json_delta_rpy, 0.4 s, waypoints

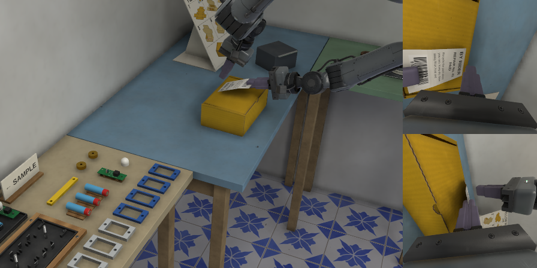R 424 -64 121, 90 34 -26, 24 9 97, 0. L 515 -29 131, 35 13 -93, 87 33 38, 0. Base. Camera -538 1142 913, 59 -60 -54, -70 -72 4

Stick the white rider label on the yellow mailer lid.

{"right": {"position": {"x": -6.3, "y": -2.1, "z": -11.4}, "rotation": {"roll": 0.0, "pitch": 0.1, "yaw": 0.0}}, "left": {"position": {"x": -0.7, "y": 0.4, "z": -32.4}}, "base": {"forward": -0.1, "left": 0.0, "turn_left": 0.0}}
